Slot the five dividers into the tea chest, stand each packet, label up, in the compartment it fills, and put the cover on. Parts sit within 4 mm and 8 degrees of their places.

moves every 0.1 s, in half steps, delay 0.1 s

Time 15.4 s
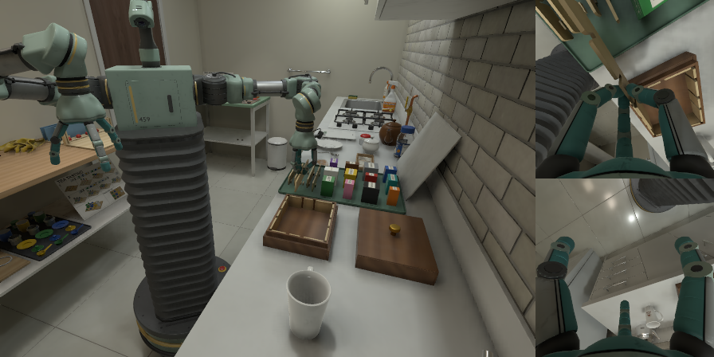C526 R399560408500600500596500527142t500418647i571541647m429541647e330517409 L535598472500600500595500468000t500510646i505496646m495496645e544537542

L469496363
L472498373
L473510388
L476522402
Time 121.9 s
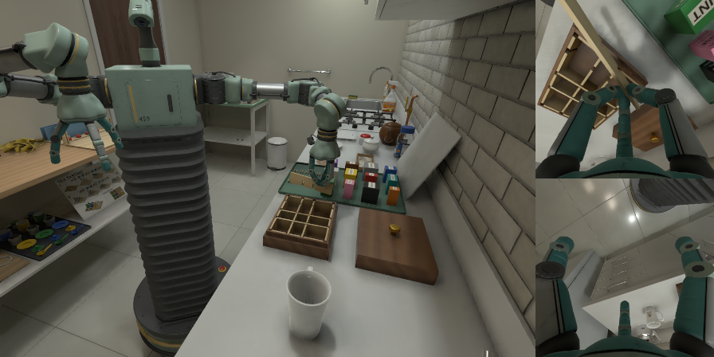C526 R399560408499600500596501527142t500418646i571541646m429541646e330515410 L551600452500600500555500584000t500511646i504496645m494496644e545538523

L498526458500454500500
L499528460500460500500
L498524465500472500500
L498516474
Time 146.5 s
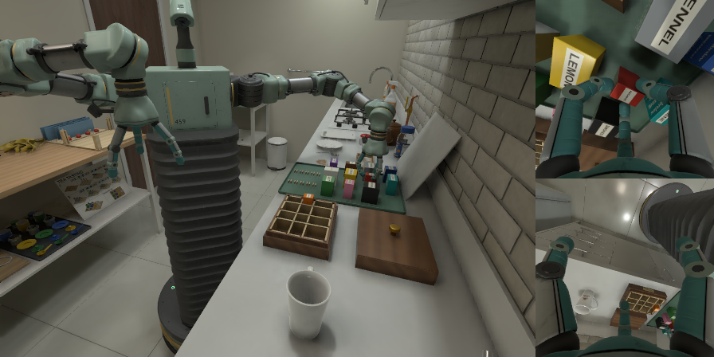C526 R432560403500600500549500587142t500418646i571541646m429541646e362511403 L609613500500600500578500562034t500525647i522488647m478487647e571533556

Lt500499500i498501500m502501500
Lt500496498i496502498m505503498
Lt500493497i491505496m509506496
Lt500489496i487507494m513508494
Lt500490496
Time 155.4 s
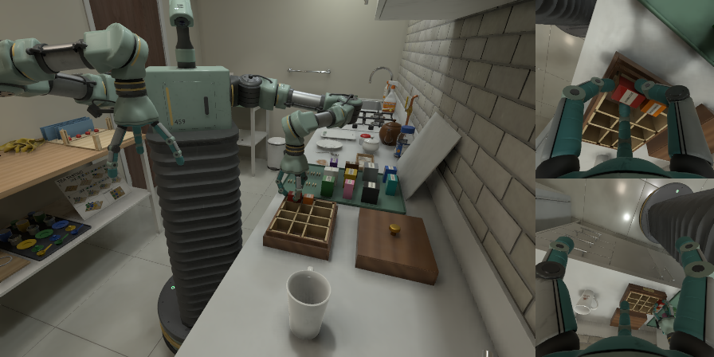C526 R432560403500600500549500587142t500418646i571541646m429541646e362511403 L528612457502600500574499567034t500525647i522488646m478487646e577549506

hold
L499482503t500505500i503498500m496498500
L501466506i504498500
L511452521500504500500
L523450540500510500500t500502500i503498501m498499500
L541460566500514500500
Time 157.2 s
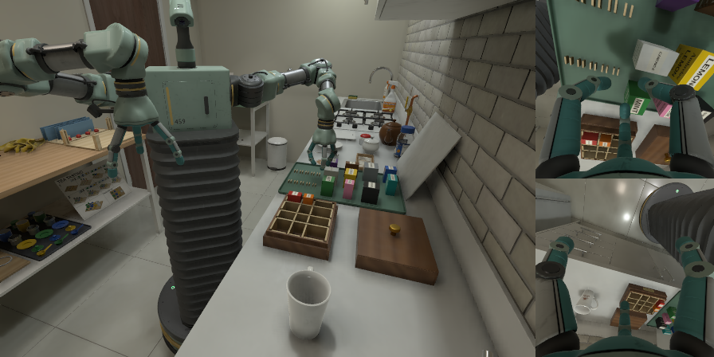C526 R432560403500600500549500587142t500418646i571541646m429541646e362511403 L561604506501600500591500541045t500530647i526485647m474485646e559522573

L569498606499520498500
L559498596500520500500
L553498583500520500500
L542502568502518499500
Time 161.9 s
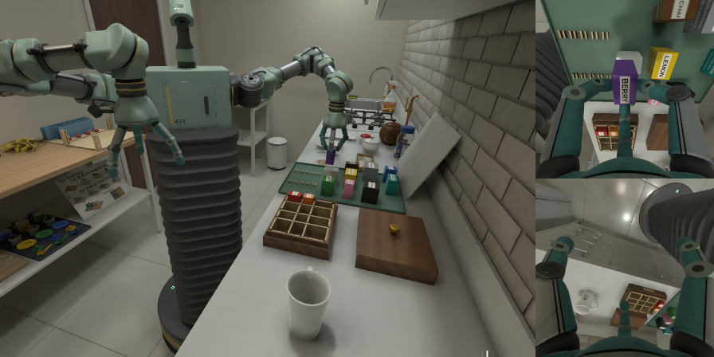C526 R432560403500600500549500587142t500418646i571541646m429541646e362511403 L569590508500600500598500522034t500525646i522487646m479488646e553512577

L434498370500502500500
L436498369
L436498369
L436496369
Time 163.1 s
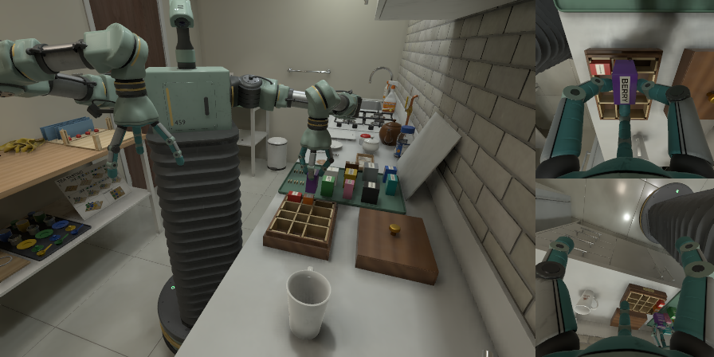C526 R432560403500600500549500587142t500418646i571541646m429541646e362511403 L541589447501600500598499520034t500525646i522487646m479488646e577548505

L471518445
L480522461
L485520476i491509495m506505497
L492514489
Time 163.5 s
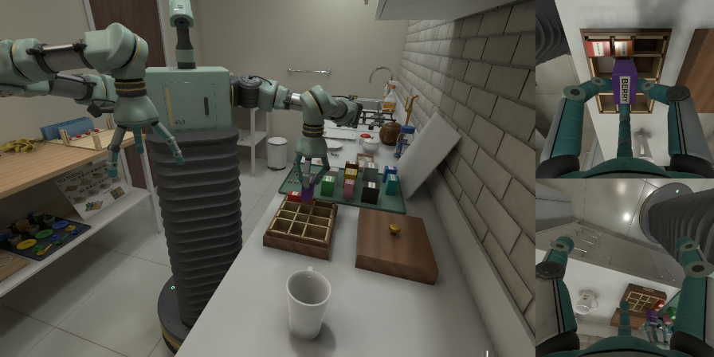C526 R432560403500600500549500587142t500418646i571541646m429541646e362511403 L537592440501600500598499520034t500525646i522487646m479488646e575551497

L494506497
hold
hold
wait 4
Lt500490496i491509496m506504498
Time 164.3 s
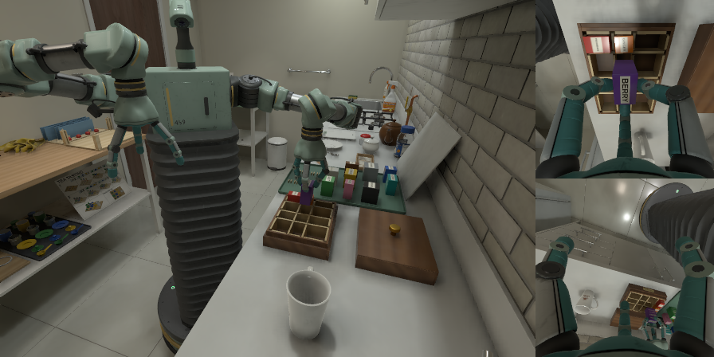C526 R432560403500600500549500587142t500418646i571541646m429541646e362511403 L536594439501600500598499520034t500526647i522488646m479489645e575552495

hold
L497500504
L496506505501500497500
L494510505500500496500
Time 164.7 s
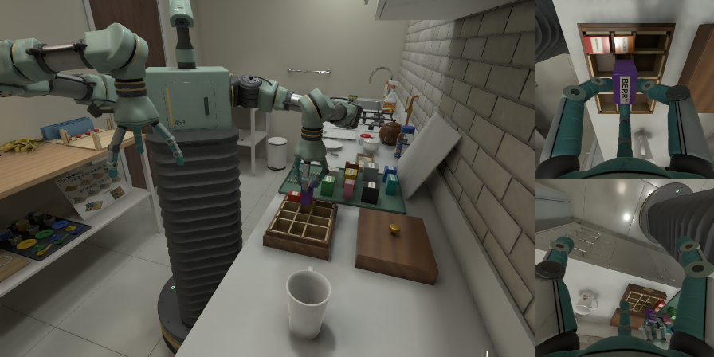C526 R432560403500600500549500587142t500418646i571541646m429541646e362511403 L536594439501600500598499520034t500525646i522488646m479488646e575552496

L493512504
L495512503t500489496i490510495m507505497
L496512502i489510495
L496512502
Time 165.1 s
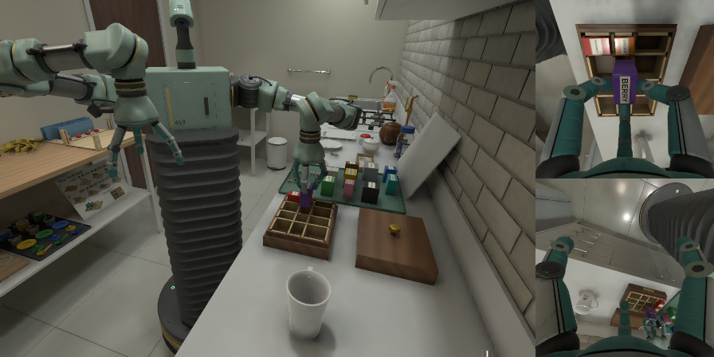C526 R432560403500600500549500587142t500418646i571541646m429541646e362511403 L536596440502600500598498520034t500525646i522488646m479488646e575553495

L496514502
L496514502
L498514501
L498512501t501488495i489511494
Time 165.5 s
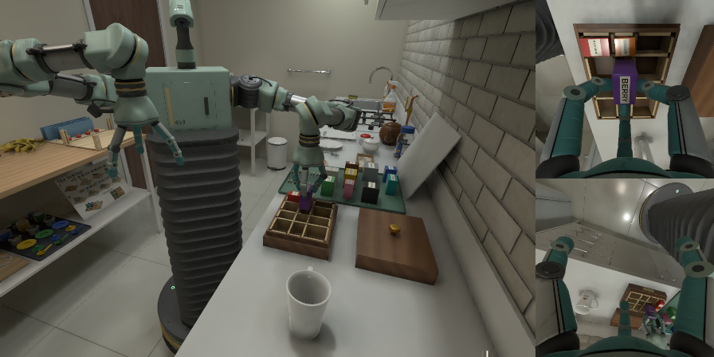C526 R432560403500600500549500587142t500418646i571541646m429541646e362511403 L536599440502600500598498520034t500525646i522488646m479488646e574555496

L498512501i488511494m508506496
L498512501
L496512502
L497512504
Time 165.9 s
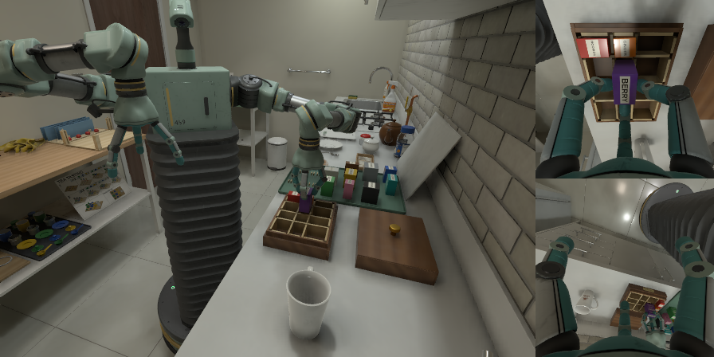C526 R432560403500600500549500587142t500418646i571541646m429541646e362511403 L536601440502600500598498520033t500525646i522488646m479488645e574556496

L497514504
L499514503
L498514501
L498512501
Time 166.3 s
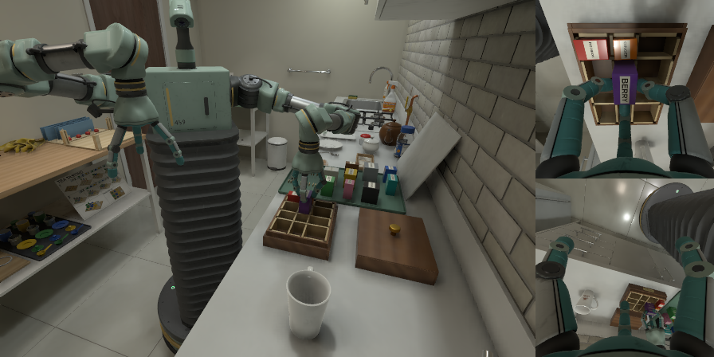C526 R432560403500600500549500587142t500418646i571541646m429541646e362511403 L536604440502600500598498520033t500525646i522488646m479488645e574557497

L496512502
L496512502
L496514502
L498514501
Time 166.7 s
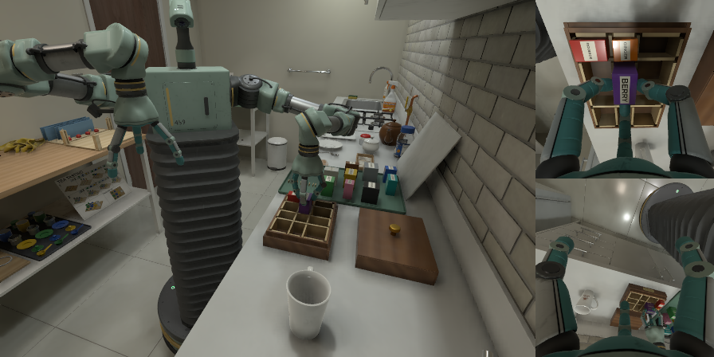C526 R432560403500600500549500587142t500418646i571541646m429541646e362511403 L536606440502600500598498520033t500525646i522488646m479488645e574558497

L498514501
L498512501
L497512504
L496512502t501488495m507505497
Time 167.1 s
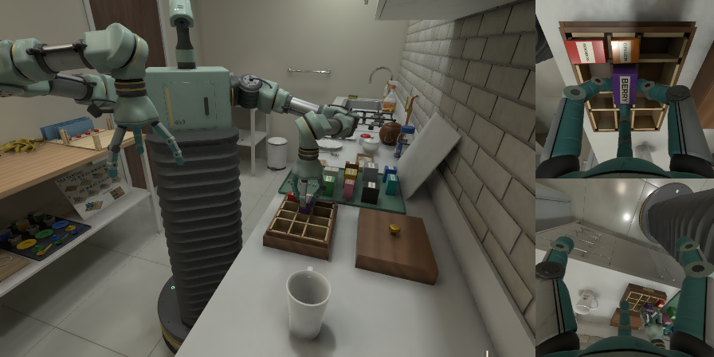C526 R432560403500600500549500587142t500418646i571541646m429541646e362511403 L536609440502600500598498520033t500525646i522488646m479488645e574560497

L498512501
L498512501
L498512501
hold
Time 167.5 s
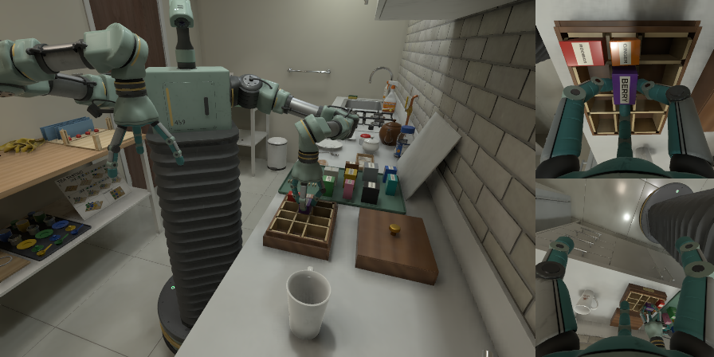C526 R432560403500600500549500587142t500418646i571541646m429541646e362511403 L536611440502600500598498520033t500525646i522488646m479488646e573561498

hold
hold
Lt500493497i492507496m504503498
Lt500499500i499501500m501501500
Lt500501500i501499500m499499500
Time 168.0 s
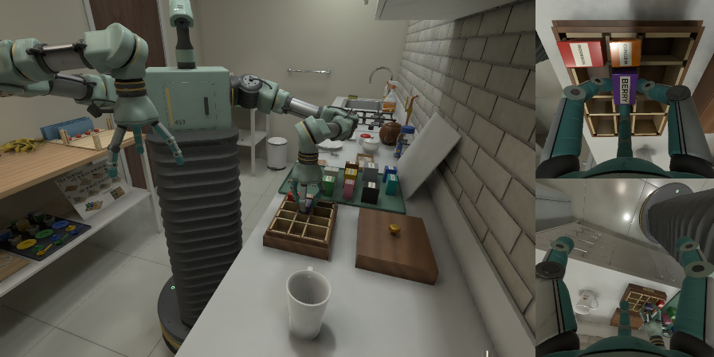C526 R432560403500600500549500587142t500418646i571541646m429541646e362511403 L536612440502600500598498520034t500526646i522488646m479488646e573561498

Lt500502500i502499500m498499500
Lt500503500i503498500m497498500
hold
hold
Lm498499500
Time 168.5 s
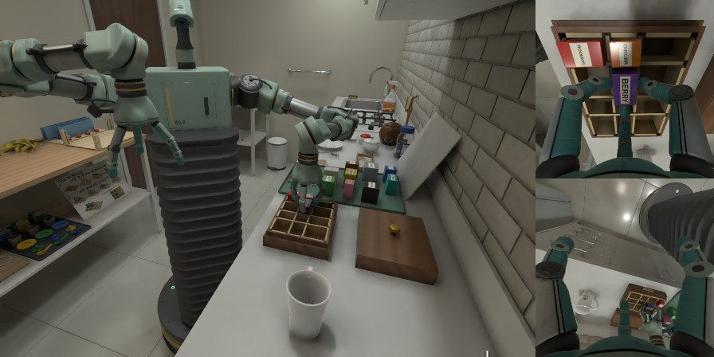C526 R432560403500600500549500587142t500418646i571541646m429541646e362511403 L536612440502600500598498520041t500529647i525485647m476487646e573561498

Lt500501500i501500500
Lm498499501
Lm499499501
hold
Li500499500
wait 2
L500484504
L501468506
L514452518
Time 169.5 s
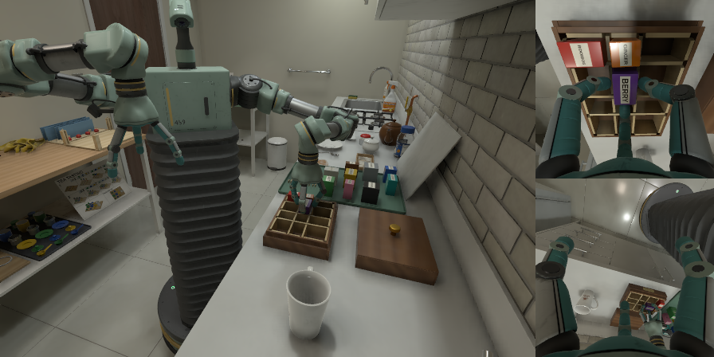C526 R432560403500600500549500587142t500418646i571541646m429541646e362511403 L536611440502600500598498520045t500530647i526485647m474485647e573561498

L530446532
L556456554
L576472576501502502500
L593488591
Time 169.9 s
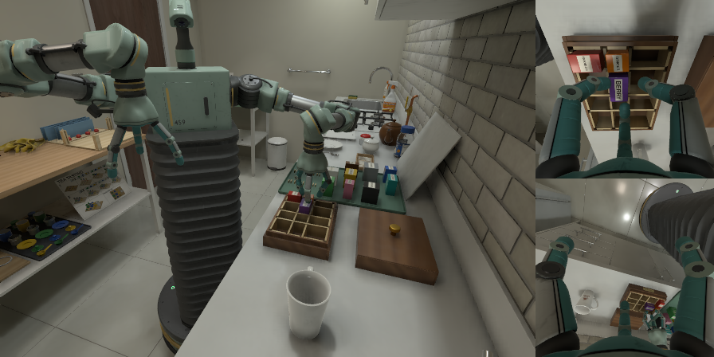C526 R432560403500600500549500587142t500418646i571541646m429541646e362511403 L541604444503600500598498520045t500530647i526484647m474485647e575556503

L605494601501504502500
L610496603
L611496604
L606496600500502500500
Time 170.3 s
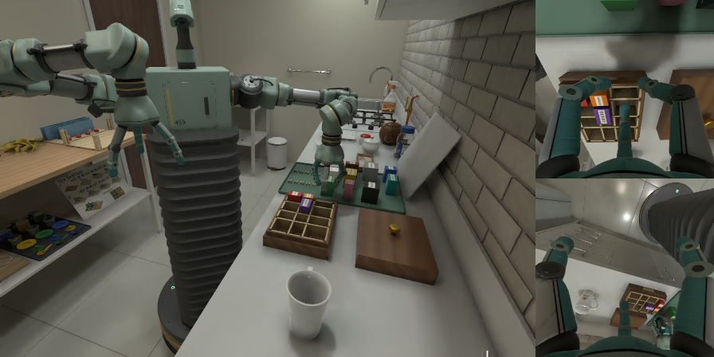C526 R432560403500600500549500587142t500418646i571541646m429541646e362511403 L558604459501600500598499518045t500530647i526484647m474485647e578547524

L600496597500502500500
L590496586
L578496576500502500500
L565500563500502500500
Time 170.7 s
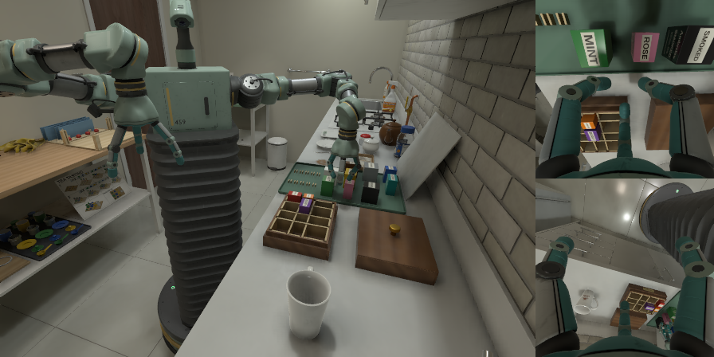C526 R432560403500600500549500587142t500418646i571541646m429541646e362511403 L574604474501600500599499516045t500530647i526484647m474485647e576532541

L552508552
L537510537500502500500
L525508525
L513506516
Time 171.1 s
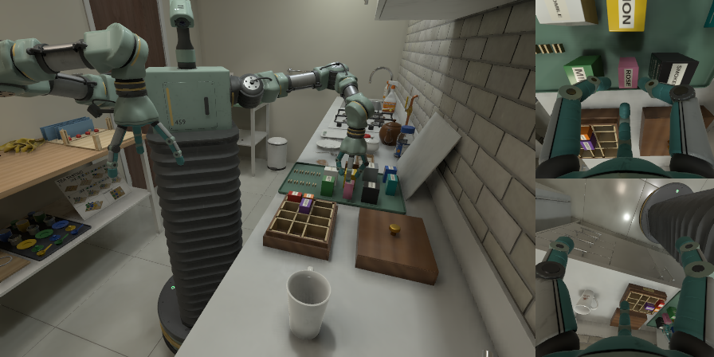C526 R432560403500600500549500587142t500418646i571541646m429541646e362511403 L582605482500600500599499515045t500530647i526484647m474485647e573525548

L505504509
hold
hold
hold
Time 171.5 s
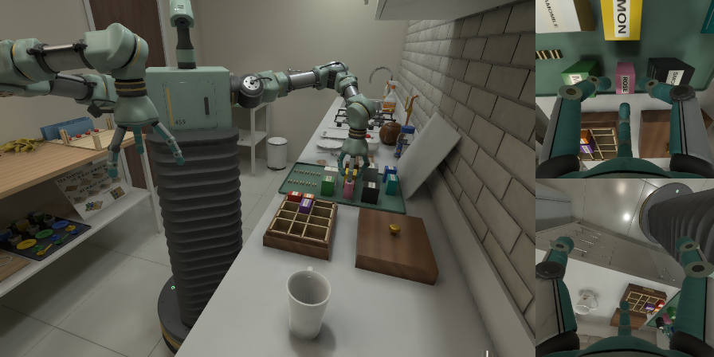C526 R432560403500600500549500587142t500418646i571541646m429541646e362511403 L583606483501600500599499515045t500530647i526484647m474485647e573524549

L499514503
L499528503498502501500
L502538504
L499536503
L499524503
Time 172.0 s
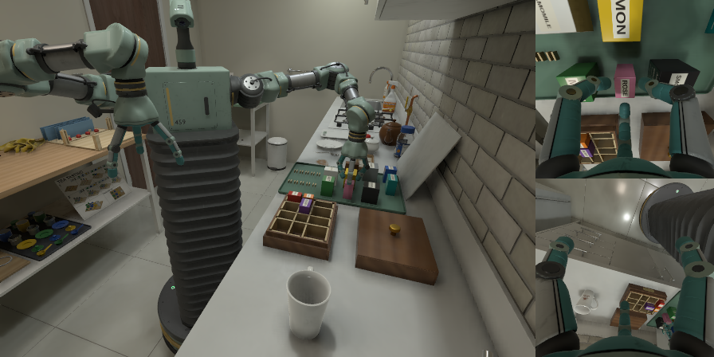C526 R432560403500600500549500587142t500418646i571541646m429541646e362511403 L584610483500600500599500514045t500530647i526484647m474485647e573525548

hold
hold
L496498502500500500500
hold
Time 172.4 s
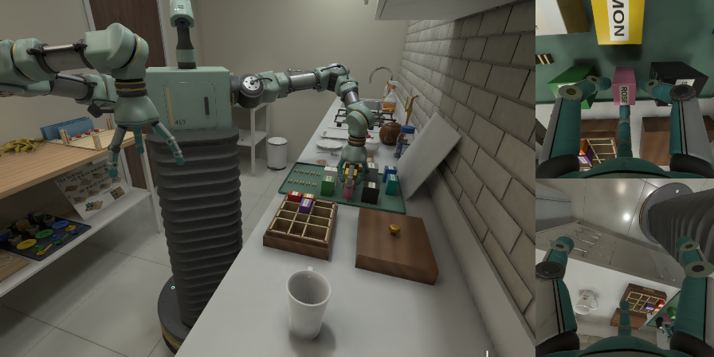C526 R432560403500600500549500587142t500418646i571541646m429541646e362511403 L584613483500600500599500514045t500530647i526484647m474485647e574526547

hold
Lt500495500i495503500m505503500
hold
Lt500495500
Lt500499500i499501500
Lt500496498i494504497m506503497
Lt500492497i489507495m511506495
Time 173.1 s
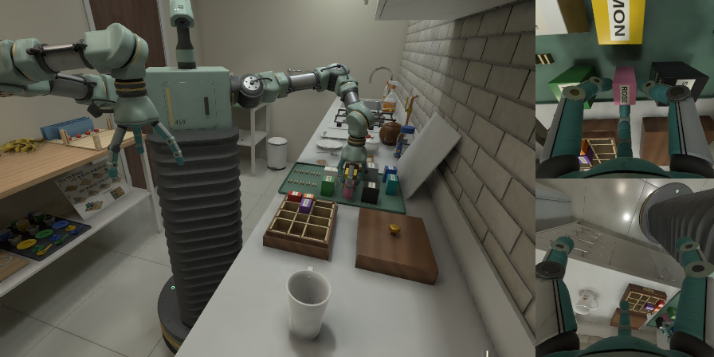C526 R432560403500600500549500587142t500418646i571541646m429541646e362511403 L584613483500600500599500514037t500527647i523486647m477487647e574526547

Lt500488495i485509493m514508493
Lm512507495
Lm510506496
Li488510494m508505497
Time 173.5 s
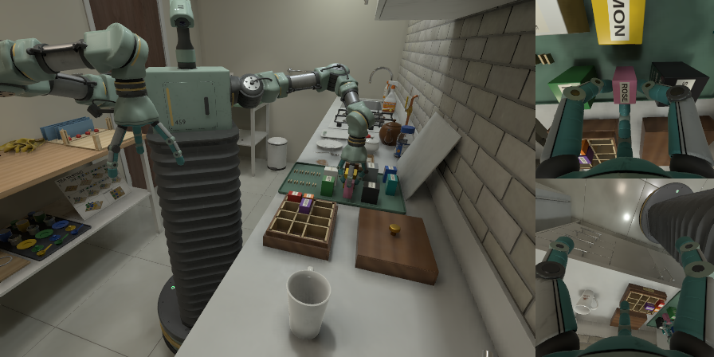C526 R432560403500600500549500587142t500418646i571541646m429541646e362511403 L584613483500600500599500514031t500525646i521486646m482489645e574526547

hold
Li489511494
hold
hold
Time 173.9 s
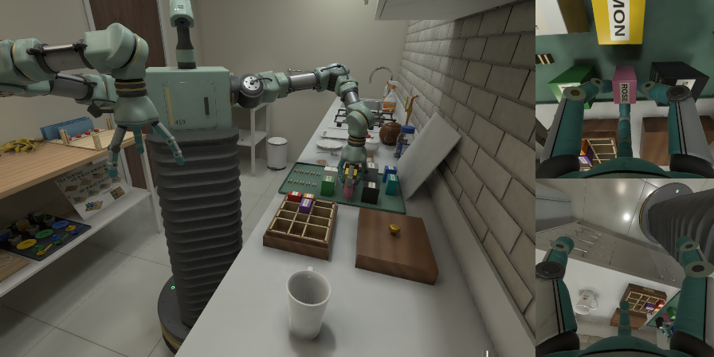C526 R432560403500600500549500587142t500418646i571541646m429541646e362511403 L584613483500600500599500514031t500525646i520487646m481490645e574526547

L498480501
L498458501
L496422500
L491396496i489512494
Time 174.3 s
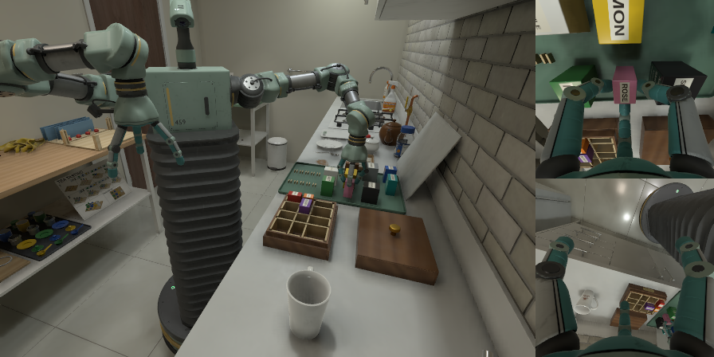C526 R432560403500600500549500587142t500418646i571541646m429541646e362511403 L584612483500600500599500514031t500525646i521487646m482490645e573526548

L477388483
L461396464
L439422439500498500500
L421448417
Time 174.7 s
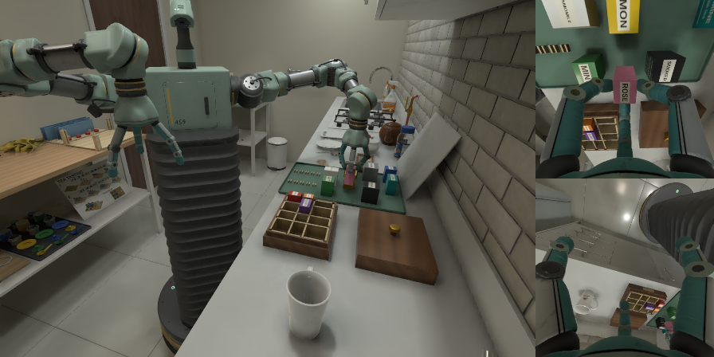C526 R432560403500600500549500587142t500418646i571541646m429541646e362511403 L582596481500600500599500514031t500525646i521487646m482490645e572522549

L406474402501498502500
L400486394501498502500e533626370
L396494392i489512494m506504497
L392494389500496500500
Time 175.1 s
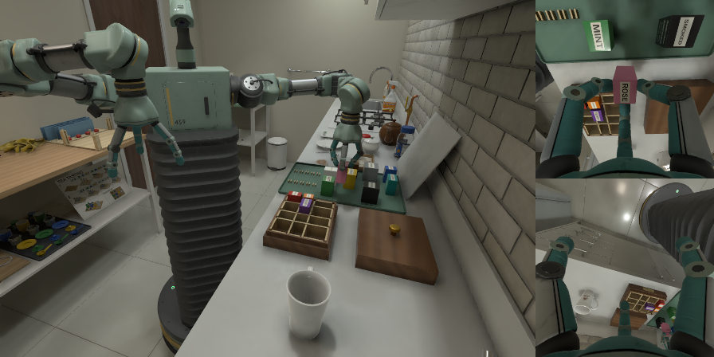C526 R432560403500600500549500587142t500418646i571541646m429541646e362511403 L567590465500600500599500516031t500525646i521488646m482490645e578540531

L391496390e498582336
L391496390t500491497i491511495m504503499e490550338
L396494396500498500500t500492497i493509496m501501500e483514346
L403494402e479498360
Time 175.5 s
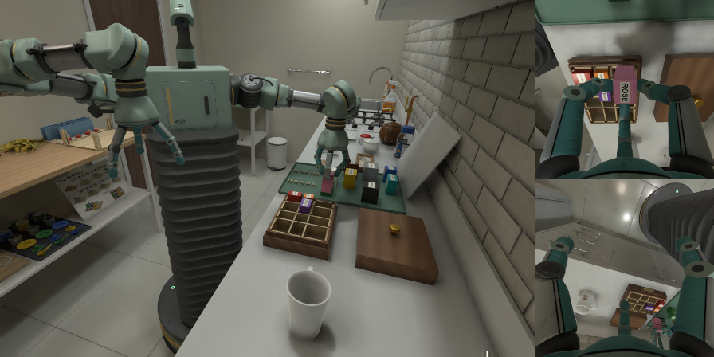C526 R432560403500600500549500587142t500418646i571541646m429541646e362511403 L553590450500600500598500517031t500526646i521488646m482490645e578550513

L416496413500498500500t500491497e477488379
L427498425m502502499e475490396
L442508440500498500500e474502416
L453516453
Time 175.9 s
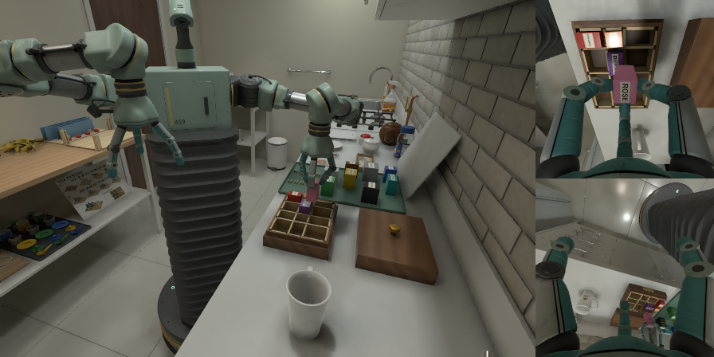C526 R432560403500600500549500587142t500418646i571541646m429541646e362511403 L539590435500600500598500518032t500526646i521488646m481489646e575549493

L465522468
L475522479
hold
hold
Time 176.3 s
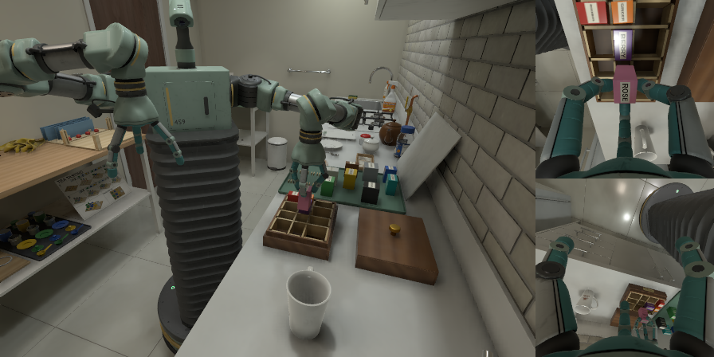C526 R432560403500600500549500587142t500418646i571541646m429541646e362511403 L533593428500600500598500519032t500526646i521488646m481489646e571551485

hold
hold
Lt501490496m501502499
hold
hold
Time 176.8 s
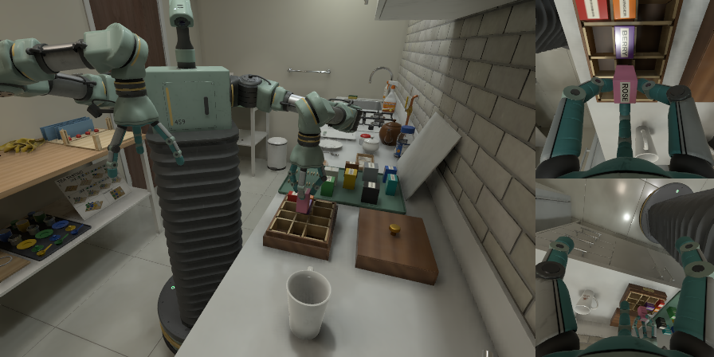C526 R432560403500600500549500587142t500418646i571541646m429541646e362511403 L532594428500600500598500519032t500526646i521488646m481490646e571552484

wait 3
L496502502501498497500
L495506503503496496500
L495510503504496495500
L496512505e495500491
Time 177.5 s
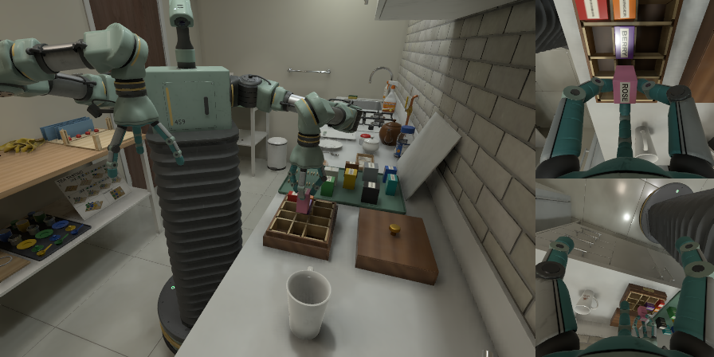C526 R432560403500600500549500587142t500418646i571541646m429541646e362511403 L532594428500600501598500520032t500526646i521488646m481490646e571552484

L497512504e497500495
L497512504e500500500
L497514504e500502500
L497514504
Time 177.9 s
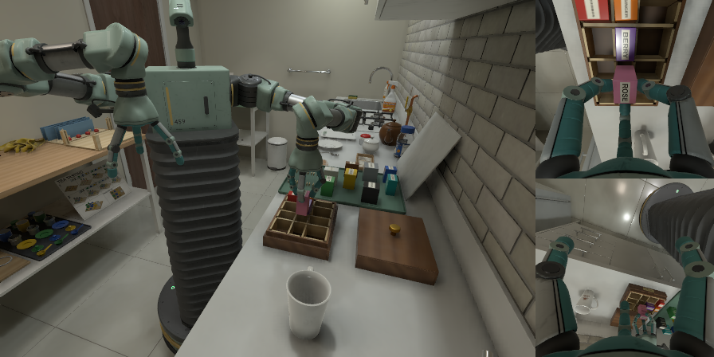C526 R432560403500600500549500587142t500418646i571541646m429541646e362511403 L532597428502600502598498521032t500526646i521488646m481490646e571552483

L498512501
L498512501
L498514501
L498514501
